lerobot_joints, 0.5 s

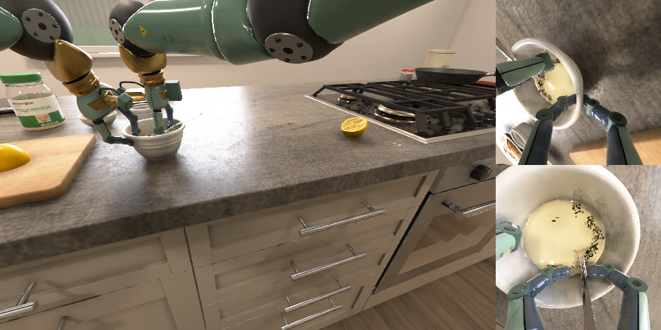R joints 72 -3 -65 41 -132 86 -125, 527 4 39, 16 -6 -99, 95 -25 17, 15, tips 0 -13 84, 0 13 85. L joints 76 33 -84 86 -108 62 -171, 491 62 50, 29 -28 -91, -65 65 -41, 0, tips 0 6 96, 0 -4 97. Torso joints 448. Camera 120 -27 191, 82 -26 -51, -31 -95 0
{"right_j1.pos": 72.4, "right_j2.pos": -3.2, "right_j3.pos": -64.8, "right_j4.pos": 41.3, "right_j5.pos": -131.6, "right_j6.pos": 85.9, "right_j7.pos": -125.1, "right_grip.pos": 18, "right_thumb_x.pos": 0.0, "right_thumb_y.pos": -13.0, "right_thumb_z.pos": 84.2, "right_index_x.pos": 0.0, "right_index_y.pos": 12.6, "right_index_z.pos": 84.7, "left_j1.pos": 75.6, "left_j2.pos": 32.7, "left_j3.pos": -84.0, "left_j4.pos": 85.6, "left_j5.pos": -108.2, "left_j6.pos": 61.7, "left_j7.pos": -171.2, "left_grip.pos": 0, "left_thumb_x.pos": 0.0, "left_thumb_y.pos": 5.8, "left_thumb_z.pos": 95.7, "left_index_x.pos": 0.0, "left_index_y.pos": -3.7, "left_index_z.pos": 96.5, "t1.pos": 448.3}

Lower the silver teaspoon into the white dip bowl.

{"right_j1.pos": 72.9, "right_j2.pos": 1.1, "right_j3.pos": -62.7, "right_j4.pos": 50.6, "right_j5.pos": -129.9, "right_j6.pos": 89.5, "right_j7.pos": -120.1, "right_grip.pos": 18, "right_thumb_x.pos": 0.0, "right_thumb_y.pos": -12.4, "right_thumb_z.pos": 84.1, "right_index_x.pos": 0.0, "right_index_y.pos": 12.1, "right_index_z.pos": 84.9, "left_j1.pos": 75.6, "left_j2.pos": 32.8, "left_j3.pos": -84.0, "left_j4.pos": 85.6, "left_j5.pos": -108.2, "left_j6.pos": 61.7, "left_j7.pos": -171.1, "left_grip.pos": 0, "left_thumb_x.pos": 0.0, "left_thumb_y.pos": -8.3, "left_thumb_z.pos": 87.7, "left_index_x.pos": 0.0, "left_index_y.pos": 17.5, "left_index_z.pos": 82.4, "t1.pos": 448.4}
